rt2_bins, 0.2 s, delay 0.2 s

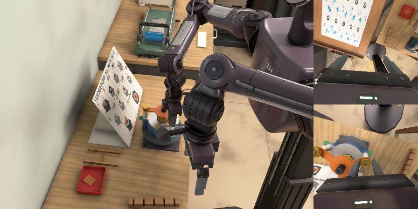R 351 -247 182, 0 0 -100, -6 100 0, 38. L 416 298 541, 0 0 -100, 0 -100 0, 110. Base. Camera 611 836 1245, -13 -74 -66, -99 14 4

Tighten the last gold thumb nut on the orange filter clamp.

0 128 128 128 128 128 210 168 128 128 128 128 128 128 0 128 128 128
